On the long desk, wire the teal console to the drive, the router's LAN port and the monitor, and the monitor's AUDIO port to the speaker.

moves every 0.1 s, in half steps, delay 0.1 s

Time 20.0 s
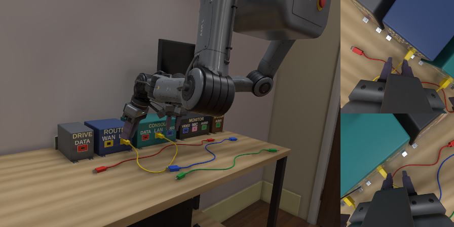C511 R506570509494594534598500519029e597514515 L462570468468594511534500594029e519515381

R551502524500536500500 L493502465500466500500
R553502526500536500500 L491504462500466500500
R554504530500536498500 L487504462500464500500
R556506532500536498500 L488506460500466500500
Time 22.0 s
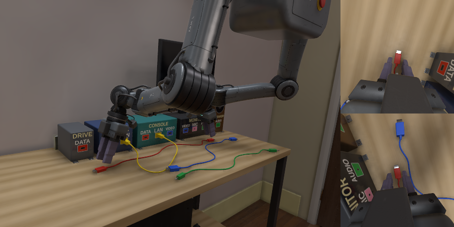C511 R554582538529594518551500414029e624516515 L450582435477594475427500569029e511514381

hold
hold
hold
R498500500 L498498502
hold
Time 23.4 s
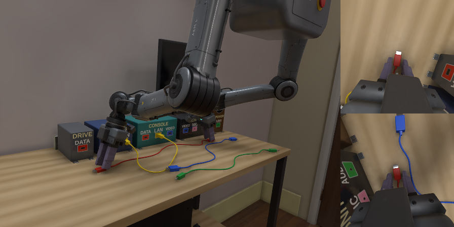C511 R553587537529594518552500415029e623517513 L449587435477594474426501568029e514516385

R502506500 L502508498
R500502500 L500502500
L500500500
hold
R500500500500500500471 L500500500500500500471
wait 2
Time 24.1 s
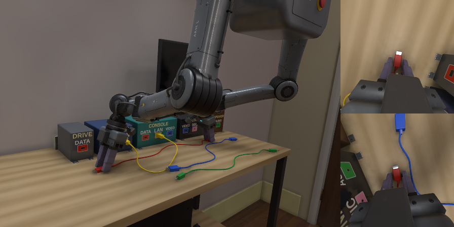C511 R553589537529594518552500415029e622517512 L449589435477594475426500568029e515516386

hold
hold
hold
R498498498500498500500 L500498500
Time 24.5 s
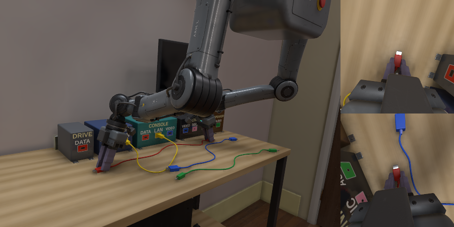C511 R553589537529594518552500415018e622517512 L449589435477594475426501568018e515516386

R496484497500490500500 L498488500500508502500
R492468497500482500500 L498478502500518500500
R489464494500474500500 L496476501500526500500
R481468489500466500500 L493478503500532500500
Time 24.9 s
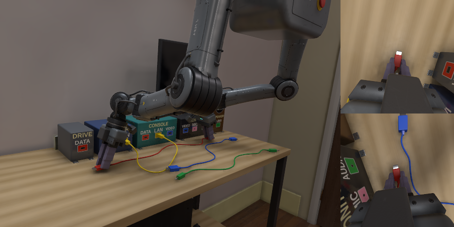C511 R553585537528594520558500419018e624516514 L449586435475594476431500572018e515515384

R476470484500462500500 L493480505500536500500
R469472479500462500500 L491482505500536500500
R462476472500462500500 L491484507500536500500
R456480467500462500500 L489486505500536500500
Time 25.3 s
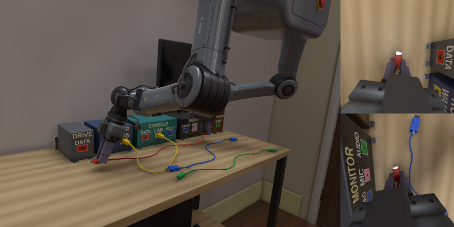C511 R547578534521594527578500438018e624515519 L447582436470594483452500588018e519515380

R451482465498462500500 L489486506500538500500
R447484460498462500500 L489488506500538500500
R442486453500462500500 L487490506500536500500
R438488453500462500500 L487492506502536500500
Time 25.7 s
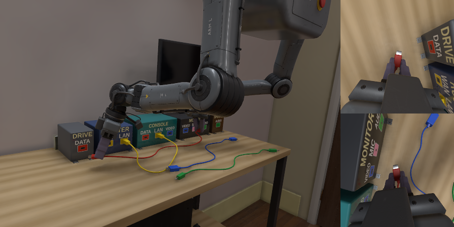C511 R537574526513594531593500463018e618515520 L445579438467594492479501598018e526515381

R436490450500462500500 L487494508502536500500
R435494446500462502500 L487496508500536500500
R431496444500462502500 L487496508500536500500
R429498443498462500500 L487496508500536500500
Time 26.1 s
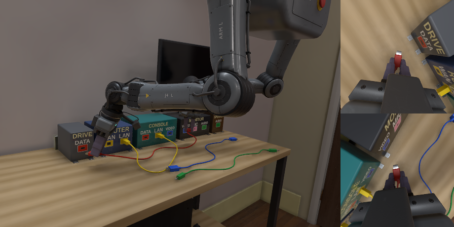C511 R523572514503594534600500492018e608515519 L442577439466594502507500600018e534516386

R429500445498462500500 L487498508500536500500
R431502448500462500500 L485500508500536500500
R433504448500462502500 L487502508500536500500
R436506452500462502500 L489502508500536500500
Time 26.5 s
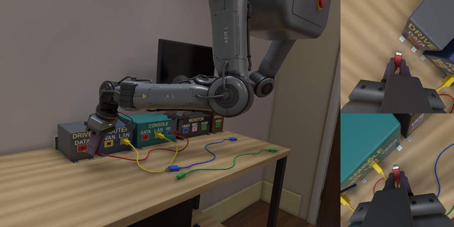C511 R507572502493594534598499521018e596514513 L439577441468594511534500594018e537518395

R440508457500462500500 L489502508500538500500
R443510463500462500500 L489504508500538498500
R451514473498464502500 L491504509500534498500e476506529
R460516480498466502500e474490496 L493504509500530500500e475504519
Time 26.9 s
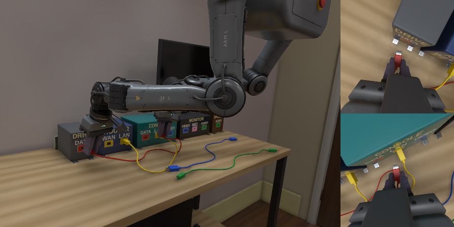C511 R494574493484594530587499549018e587512508 L436577443473594520560500580018e535519404

R469520489500474500500e476490501 L493506507500526500500
R476520501500482500500e482492497 L493506509500518500500
R488512500 L497504504500508500500
L500500500
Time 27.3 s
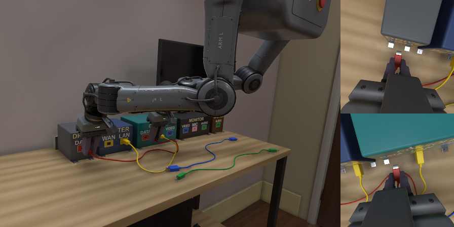C511 R486578490478594526576500565018e582510507 L434579445477594525574500568018e530520408

R500500500500500500500
hold
R500500502 L500500502500502500500
R493500509 L495500509
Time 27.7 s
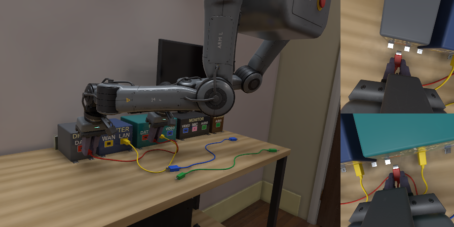C511 R486579490478594526575500566018e581510507 L434579445477594525574500567018e530520408

R485502518502500500500 L488500516
R483500520 L483500518502500500500
R488500516 L486500512
R492500511 L493500509
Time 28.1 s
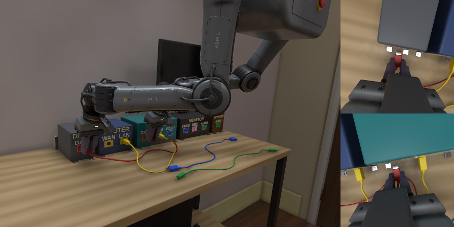C511 R483579493478594526575499566018e579509507 L432579448477594526575500566018e527520409

R493500509 L493500509
R490498511502500502500 L490498513500500502500
R486498514 L488498514502500502500
R486496514 L488498512
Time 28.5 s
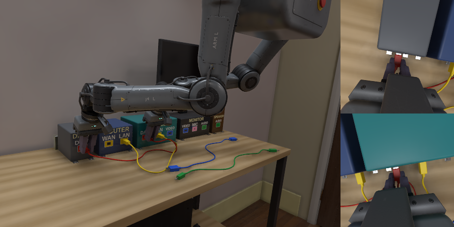C511 R482579495477594526575499566018e578508508 L431579449477594526575500566018e525520408

L490498513
hold
hold
R481496521503500505500 L483496520
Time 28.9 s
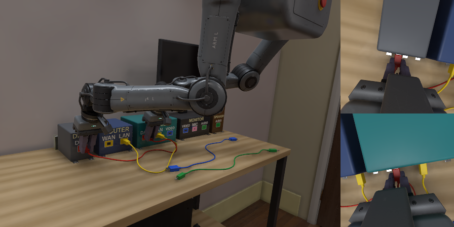C511 R482579495478594526575499566018e578508508 L430579450477594526575500566018e525520409

R473494531 L474494529504500503500
R469492536503500505500 L471492534505500505500
R471490534505500505500 L471492534
R469490534 L471490534
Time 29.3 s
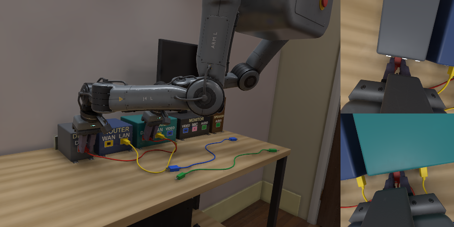C511 R481579496478594526575499567018e576507508 L430579450478594526575500566018e523520410

hold
hold
R480494523503500507500 L481494521505500505500
R488498512501500504500 L490498511504500503500
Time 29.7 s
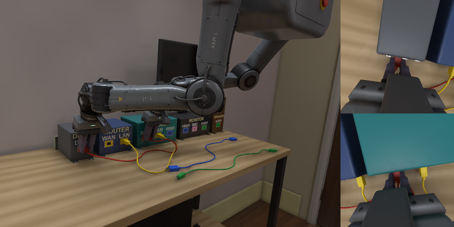C511 R481579496478594526575499567018e576507508 L430579450478594526575500566018e522520410

R495498505 L497500506502500502500
R500500502502500502500 L502500500
R500500502 L502500500500500500500
R500500502500500500500
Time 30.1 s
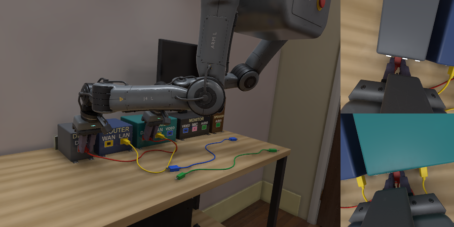C511 R481579496477594526575499567018e578508508 L430579450477594526575500566018e524520409

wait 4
R502500500
hold
hold
R502502498500500500516 L502500498500500500516
hold
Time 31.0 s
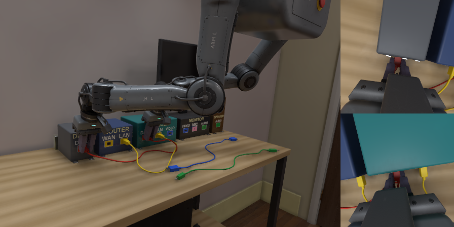C511 R481579496477594526575500567018e578508508 L430579450477594526575500566018e524520409

hold
hold
hold
hold
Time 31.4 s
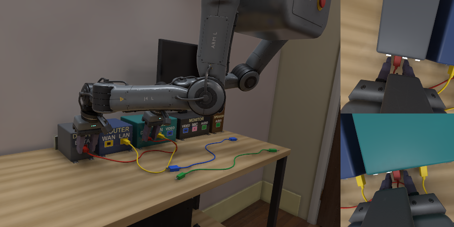C511 R481579496477594526575499567034e578508507 L430579450477594526575500566034e525520408

R502490500500504500500 L500492500
R508472499500508500500 L505478497500498500500
R512466498500516500500 L507470495500492500500
R518474499500526500500 L511474494500486500500
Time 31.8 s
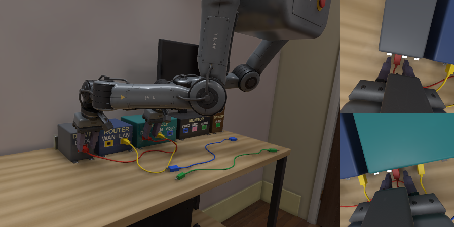C511 R482575496478594527578500563034e579509508 L430576450477594525574500567034e526520410

R524482501500532500500 L516482490500480500500
R530488504500534500500 L522486491500476500500
R537490509500536500500 L527488492500474500500
R545492513500538500500 L532490488500474500500
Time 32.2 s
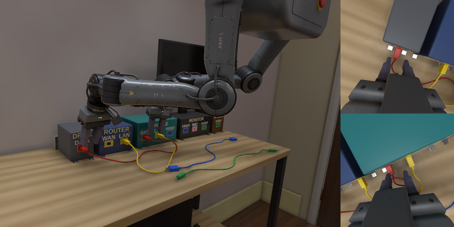C511 R488571496485594531591500542034e581510507 L434571448473594521562500578034e531520409

R552494518500536500500 L538492489500474500500
R558496520500536500500 L544494490500474500500
R565496526502536498500 L550496491500474500500
R570498530500536498500 L556498492500474500500
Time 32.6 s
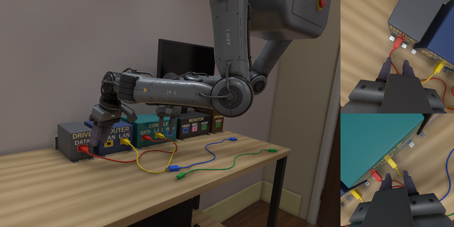C511 R500570500495594534599500515034e588512510 L443570446469594516545500589034e539518398

R576502535500536500500 L562500493500474500500
R583504540500536500500 L565504495500474500500
R589504543500536500500 L569504496500476500500
R590504547500536500500e574506523 L573504496500476500500
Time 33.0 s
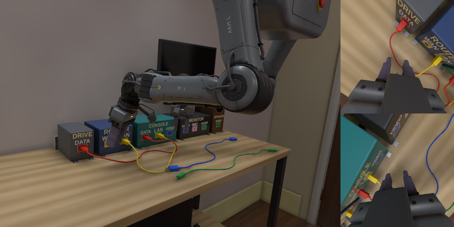C511 R518570509504594534599500488034e600514515 L457570444467594509527500596034e540513377

R592506552500534498500e576502519 L575506501500476500500
R591508554500534498500e576498517 L574508503500476498500
R587508553502534500500e575496515 L574510503500476498500
R586510551502532500500e573494511 L574510503500478498500e344462504
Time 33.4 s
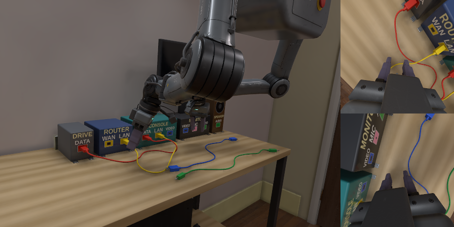C511 R538572520513594532592500462034e617515520 L474571444466594503508500600034e518503359

R584510548500530500500e570492504 L571510500500478500500e352464529
R584510550500530500500 L568510502500478500500e382474550
R587512553500530498500 L572514504500478498500e417490559
R587514553500534498500 L574514507500476498500e448506563
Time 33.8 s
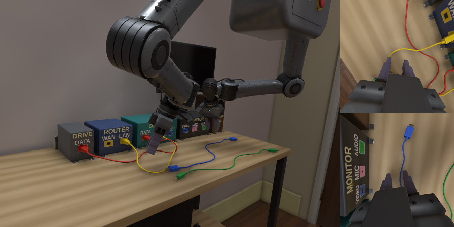C511 R557574531520594528581500441034e633513521 L489574444465594497491500600034e485495365

R583516552500536500500 L572516506500474498500
R578516550500536500500 L565516509500476498500
R570518545500534500500 L555516508500478500500
R556518534500532500500 L542516504500480500500
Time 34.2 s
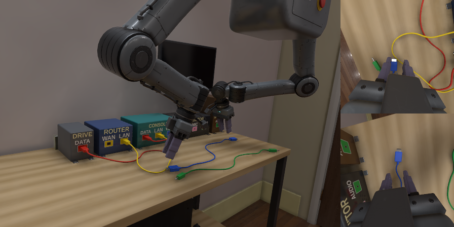C511 R575577542527594521562500422034e645512516 L503577444467594491472500596034e477498378

R543518526500530498500 L528516504498482498500
R528520516500524498500 L520518501498486498500
R517518510502516500500 L514516500500490500500
R507510505 L506508501
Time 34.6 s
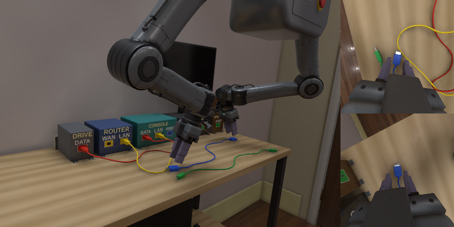C511 R583581547531594515545499411034e647512510 L509581445469594486460501592034e481502383

hold
hold
hold
hold
R500510498 L498512500500504500500
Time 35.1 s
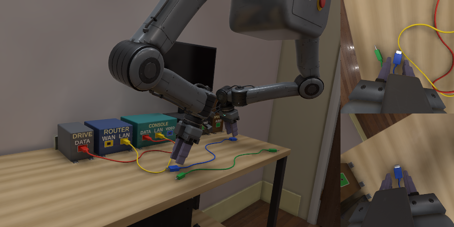C511 R584582548531594515544500410034e647512509 L510582445469594486459500591034e481503383

R501522496 L496524499500508500500
R501526494 L498526500500506500500
R500522498 L498522500
R500516502 L500518500
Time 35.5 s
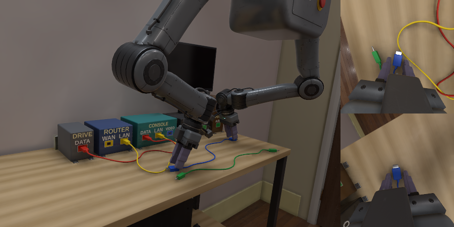C511 R584587547531594515544500410034e646513508 L509586445468594487463500593034e484504383

R500512500 L500514500
hold
R500502500
hold
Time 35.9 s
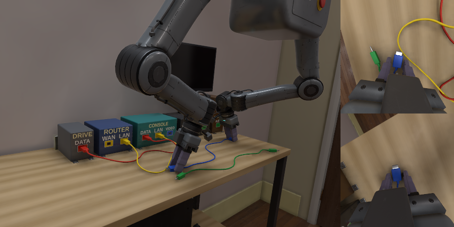C511 R584589547531594515544500410034e645514506 L509589445468594487463500593034e486505382

hold
R500500500500500500466 L500500500500500500466
hold
hold
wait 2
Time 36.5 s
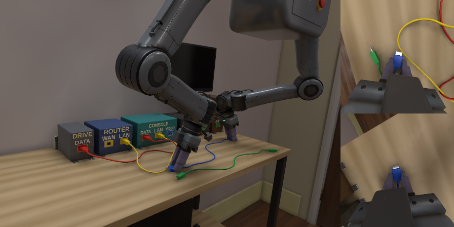C511 R584589547531594515544500410023e645514506 L509589445468594487463500593023e486505382

hold
R500498500 L500498502
R498484500500492500500 L500484502500504500500
R496470501500482500500 L501470504500508500500
R492466501500474500500 L499466510500514500500
R488468498498468500500 L500468514500520500500
